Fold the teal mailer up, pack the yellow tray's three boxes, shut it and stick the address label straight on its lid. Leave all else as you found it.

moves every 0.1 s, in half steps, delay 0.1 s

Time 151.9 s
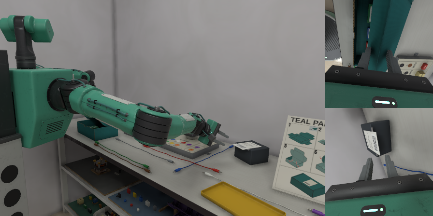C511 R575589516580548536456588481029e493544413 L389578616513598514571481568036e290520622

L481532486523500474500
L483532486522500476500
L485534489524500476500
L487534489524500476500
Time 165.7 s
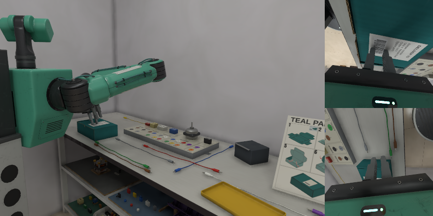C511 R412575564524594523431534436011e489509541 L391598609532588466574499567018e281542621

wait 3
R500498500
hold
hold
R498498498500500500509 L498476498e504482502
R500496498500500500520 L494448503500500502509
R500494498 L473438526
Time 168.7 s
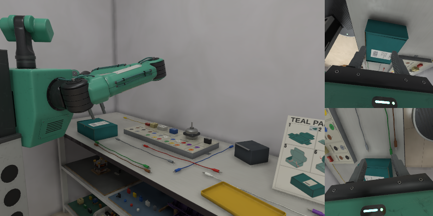C511 R412573565524594523431533436060e489507540 L359574643531588465574501567060e261531616

hold
hold
hold
hold
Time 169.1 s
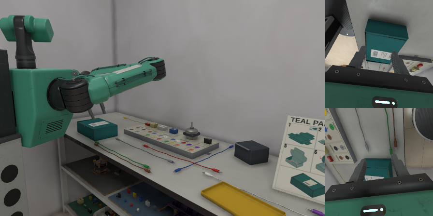C511 R412573565524594523431533436060e489507540 L359574643531588465574501567060e261531616

hold
hold
hold
hold
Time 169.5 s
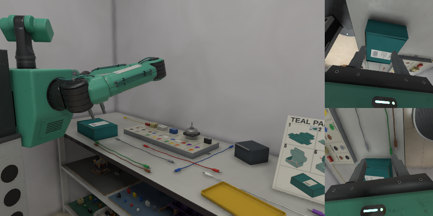C511 R412573565524594523431533436060e489507540 L359574643531588465574501567060e261531616

done
